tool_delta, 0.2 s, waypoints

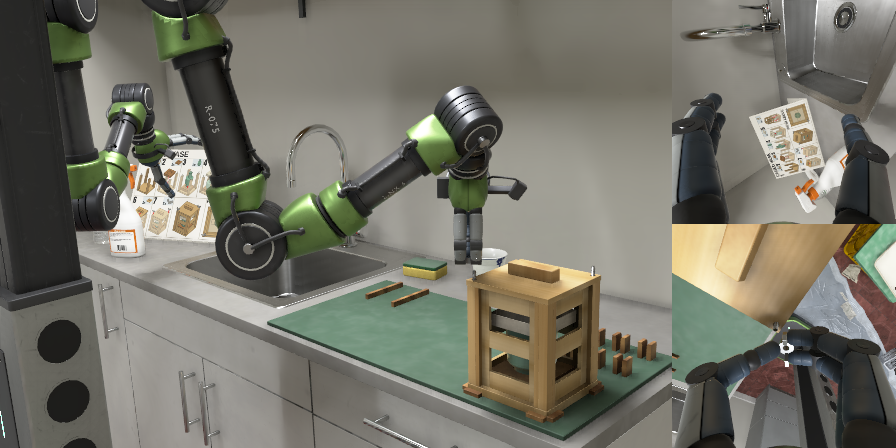R 186 331 1098, -1 100 1, -17 1 -99, 5, tips 0 -12 129, 12 11 130, -12 10 130. L -388 267 1823, 50 54 67, -54 80 -25, 126, tips 0 75 145, 12 -74 147, -12 -74 147. Base. Camera 559, -1 23 97, 100 5 0

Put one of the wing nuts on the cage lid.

R501499501500500500495t500503498i500497499m500497499 L500500500500500500500i500500500m500500500 B500500500
